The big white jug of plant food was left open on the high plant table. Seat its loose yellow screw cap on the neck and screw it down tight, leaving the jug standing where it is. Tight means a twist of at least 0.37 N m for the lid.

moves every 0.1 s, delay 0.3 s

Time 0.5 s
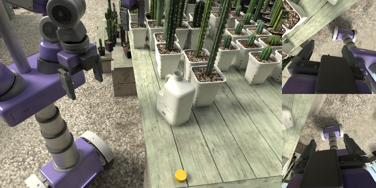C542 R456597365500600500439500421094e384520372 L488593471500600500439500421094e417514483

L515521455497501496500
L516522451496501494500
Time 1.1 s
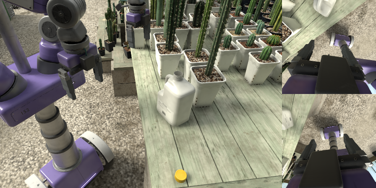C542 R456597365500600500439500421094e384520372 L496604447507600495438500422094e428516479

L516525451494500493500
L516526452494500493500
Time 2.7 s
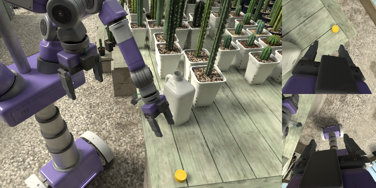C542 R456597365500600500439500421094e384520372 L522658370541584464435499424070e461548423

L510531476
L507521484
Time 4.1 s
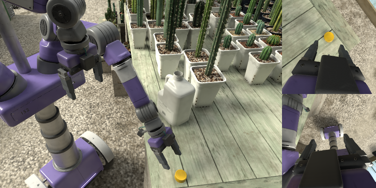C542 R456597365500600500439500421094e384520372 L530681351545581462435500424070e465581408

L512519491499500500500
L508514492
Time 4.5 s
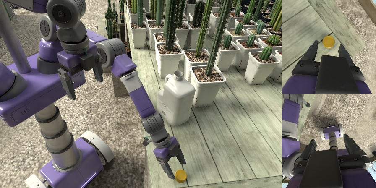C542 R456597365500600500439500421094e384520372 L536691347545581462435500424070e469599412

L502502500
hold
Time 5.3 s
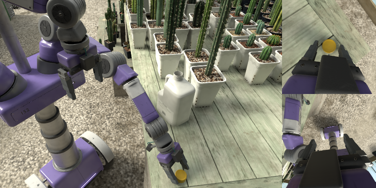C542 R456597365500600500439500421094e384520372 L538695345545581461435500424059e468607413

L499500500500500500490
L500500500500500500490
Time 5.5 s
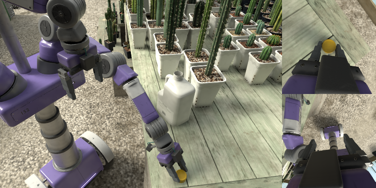C542 R456597365500600500439500421094e384520372 L538695345545581462435500424046e468607413

hold
L500500500
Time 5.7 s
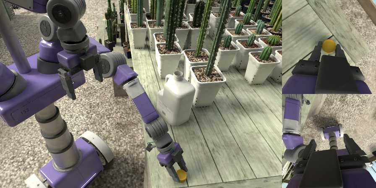C542 R456597365500600500439500421094e384520372 L538695345545581462435500424046e468607413

hold
hold
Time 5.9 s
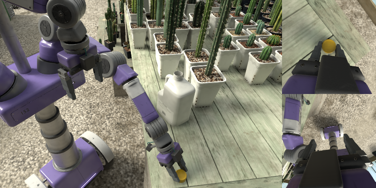C542 R456597365500600500439500421094e384520372 L538695345545581462435500424046e468607413

hold
L500491503
L500481506
L500469510
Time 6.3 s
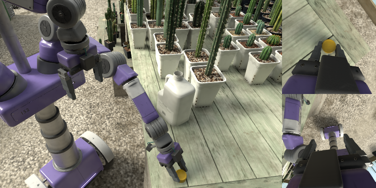C542 R456597365500600500439500421094e384520372 L538695345545581462435500424046e468607413

L500462515
L500454518500498500500e505444510
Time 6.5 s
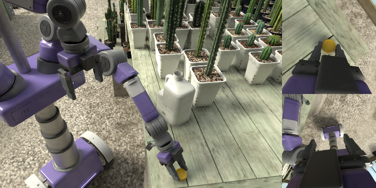C542 R456597365500600500439500421094e384520372 L538692346545581461435500424046e468604413

L500452519500496501500e500446510
L501451518501494501500e494450507
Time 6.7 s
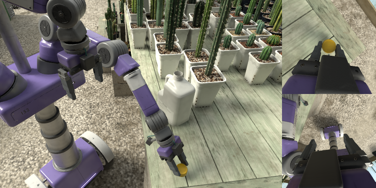C542 R456597365500600500439500421094e384520372 L538682349545581461435500424046e471589414

L501451518501493500500e491453508
L501452520500492500500
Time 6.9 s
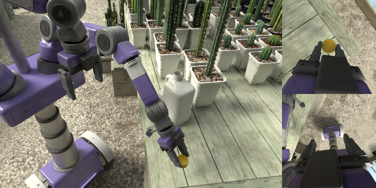C542 R456597365500600500439500421094e384520372 L538675352546580462436500423046e471583416

L501453522500492500500
L501454524500492500500
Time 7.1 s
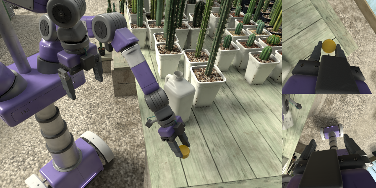C542 R456597365500600500439500421094e384520372 L538661357548581465441500419046e469566418

L501455526501492500500
L501458531501492500500
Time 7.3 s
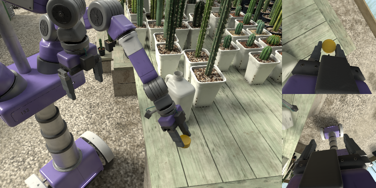C542 R456597365500600500439500421094e384520372 L538651362550581468446500416046e466557421

L501461534500493500500
L501465539500492501500
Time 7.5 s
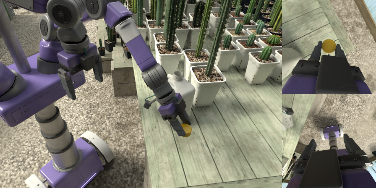C542 R456597365500600500439500421094e384520372 L538641368552581471452500412046e463549425

L501469542500492501500
L501474546500492500500
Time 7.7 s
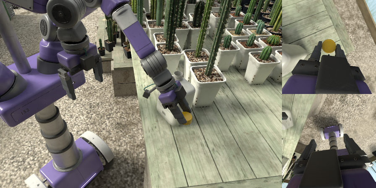C542 R456597365500600500439500421094e384520372 L538633375553581474457500410046e460542430

L502479548500492500500
L501485550501492500500
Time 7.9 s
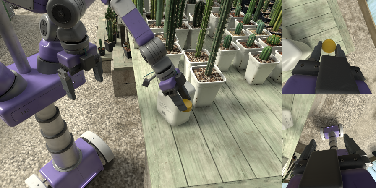C542 R456597365500600500439500421094e384520372 L538627382554581477461499408046e459539433

L501490552501492500500
L501494552500493500500
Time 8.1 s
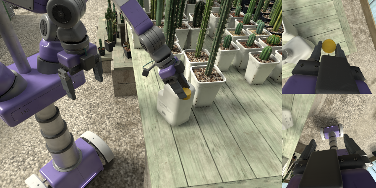C542 R456597365500600500439500421094e384520372 L538622392555581480466499406046e456533439

L501498552500494500500
L501502550500496500500
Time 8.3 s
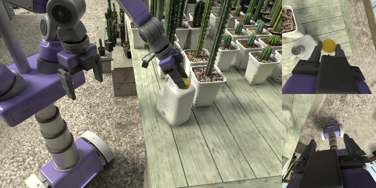C542 R456597365500600500439500421094e384520372 L539618406557581484473500404046e453528447

L501504544500497500500
L501504532
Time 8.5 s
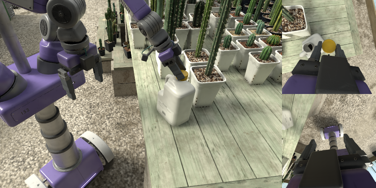C542 R456597365500600500439500421094e384520372 L539618418558581487478500402046e451526452

L501502519
L500501509
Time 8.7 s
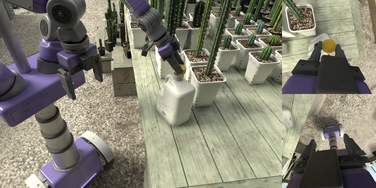C542 R456597365500600500439500421094e384520372 L539619427558581488480499402046e450525457

L500501504
hold
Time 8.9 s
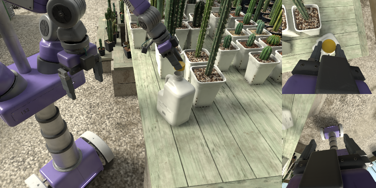C542 R456597365500600500439500421094e384520372 L539619432558581488480500402046e450525459

L500500501
hold
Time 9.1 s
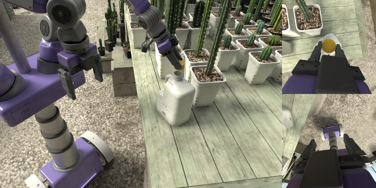C542 R456597365500600500439500421094e384520372 L539619433558581488480500402046e450525460

hold
hold
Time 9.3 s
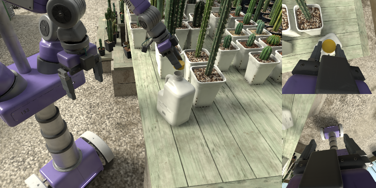C542 R456597365500600500439500421094e384520372 L539619433558581488480500402046e450525460

L501509499
L502518499
L502519499
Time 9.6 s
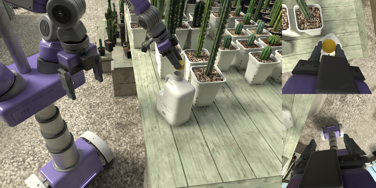C542 R456597365500600500439500421094e384520372 L539619433558581488480500402046e450525460

L501516500
L499512500
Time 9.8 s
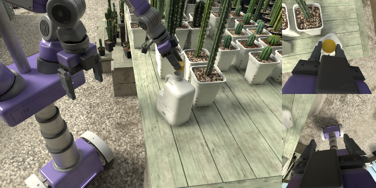C542 R456597365500600500439500421094e384520372 L539622433558581488480500402046e451525459

L499509500
L500505500
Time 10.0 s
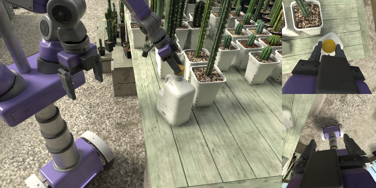C542 R456597365500600500439500421094e384520372 L539626433558581488480500402046e453527456

L500502500501500501500
hold
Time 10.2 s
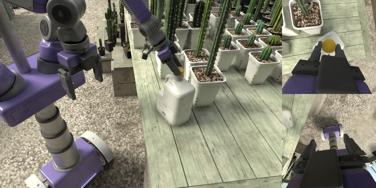C542 R456597365500600500439500421094e384520372 L539629433558581488480500402046e454528453

L500500500500500500500
L500500500
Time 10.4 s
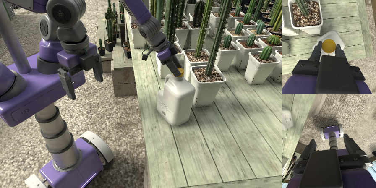C542 R456597365500600500439500421094e384520372 L539629433558581488480500402046e454528452

hold
hold
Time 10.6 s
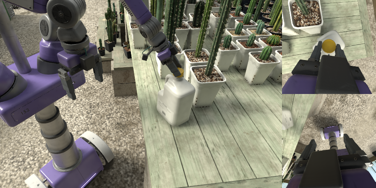C542 R456597365500600500439500421094e384520372 L539629433557581489480500402046e454528453

L500503500
L500505500
L500506500
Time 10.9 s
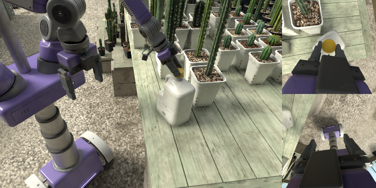C542 R456597365500600500439500421094e384520372 L539629433557581489480500402046e454528453

L500505500500500500516
hold
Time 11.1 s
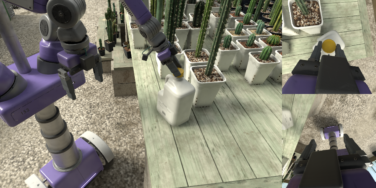C542 R456597365500600500439500421094e384520372 L539630433557581489480500402046e455528452

hold
hold
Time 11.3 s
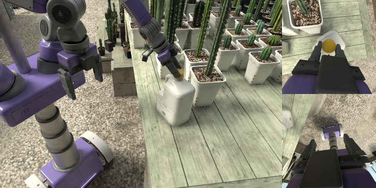C542 R456597365500600500439500421094e384520372 L539631433557581489480500402046e455529451

hold
hold
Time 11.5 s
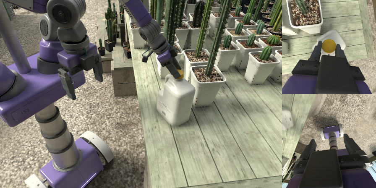C542 R456597365500600500439500421094e384520372 L539632433557581488480500402046e455529451

L501500500500498501500
L501500500500489504500
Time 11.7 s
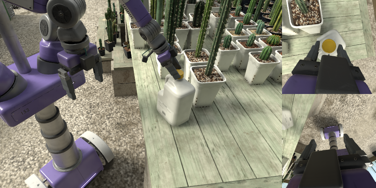C542 R456597365500600500439500421094e384520372 L539632433557581489480500402062e455529450

L501500501501479509500e504504496
L500501500500470513500
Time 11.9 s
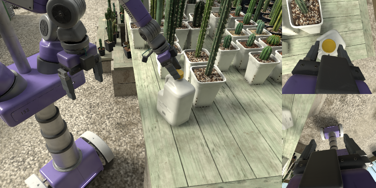C542 R456597365500600500439500421094e384520372 L539632433557581489480500402062e455529450

L501501501498464515500
L500502500495460517500
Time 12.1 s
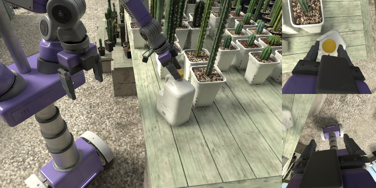C542 R456597365500600500439500421094e384520372 L539632433555584495491500400062e456530449

L499502501492457519500
L498503501489455518500
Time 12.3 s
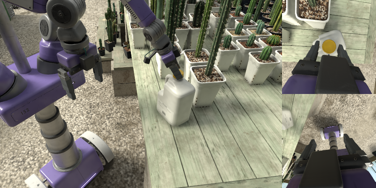C542 R456597365500600500439500421094e384520372 L539632433546589507516499401062e459533447

L498503500486453516500
L498502499485453512500
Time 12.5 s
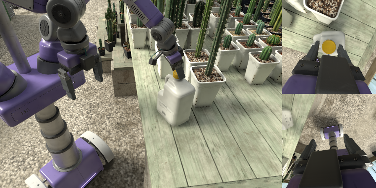C542 R456597365500600500439500421094e384520372 L540632433535593513538499407062e461535446

L499501499487455507500
L500501500492459503500
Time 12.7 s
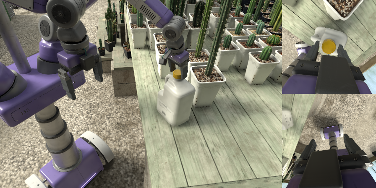C542 R456597365500600500439500421094e384520372 L539633433517598514567499426062e466541445

L500501500497463501500
L500501500500468500500e500500498
